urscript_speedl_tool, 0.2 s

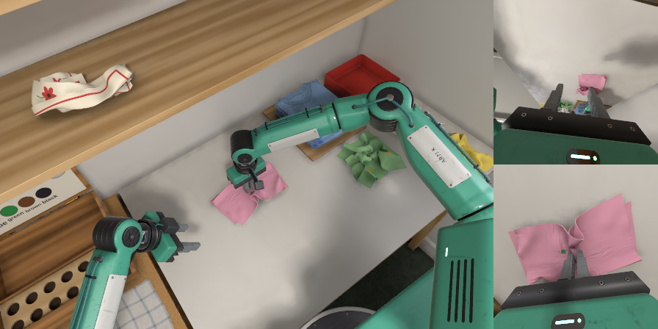R -56 924 566, 0 100 0, -83 0 -56, 6. L -195 778 341, 47 82 32, -57 1 82, 50. Base. Camera 938, -5 81 58, 100 7 0

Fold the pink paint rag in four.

speedl(in_tool([-0.005, -0.003, -0.001, 0.00, 0.00, 0.00]), a=5) # right
rq_move(253) # right
speedl(in_tool([0.000, 0.000, 0.000, 0.00, 0.00, 0.00]), a=5) # left
rq_move(140) # left
set_base([0.000, 0.000, 0.00])
